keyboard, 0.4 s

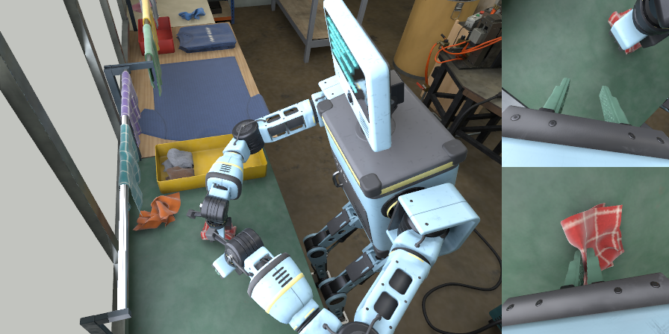R -94 1037 602, 0 99 15, -3 -15 99, 7. L -54 911 432, -24 94 24, 72 1 69, 51. Base. Camera 1086, 1 75 66, 100 -2 0

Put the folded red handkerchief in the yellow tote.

R> r22 w9 i5 q1 x2
